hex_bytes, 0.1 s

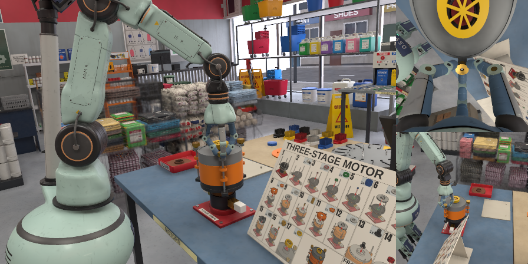R 49 286 898, 0 100 0, 88 0 -47, 19, tips 0 -18 146, 16 8 146, -15 10 146. Base. Camera 1327, -2 24 97, 100 8 0

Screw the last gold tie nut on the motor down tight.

8008008008027FFAD7F7C800800800800800800800800800800800800
